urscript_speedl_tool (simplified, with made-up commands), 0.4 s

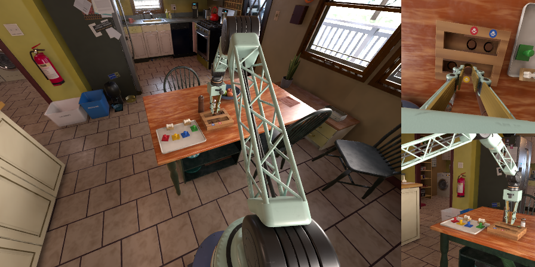R 118 752 1018, 0 100 0, -95 0 -32, 25. Camera 838, 0 71 70, 100 0 0

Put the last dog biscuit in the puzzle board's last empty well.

speedl(in_tool([-0.003, -0.001, 0.063, 0.00, 0.00, 0.00]), a=5)
rq_move(221)
